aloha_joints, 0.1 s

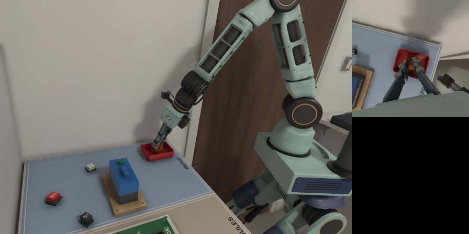R joints 20 21 21 128 118 -23 90, 494 -77 52, 33 -24 -91, -59 -81 0, 14. Torso joints 285. Camera 539 701 504, -12 -91 -40, -99 8 11
[0.351, 0.371, 0.363, 2.228, 2.064, -0.408, 1.571, 0.10, 0.285]

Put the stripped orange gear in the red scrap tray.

[0.315, 0.399, 0.323, 2.232, 1.991, -0.385, 1.648, 0.00, 0.285]
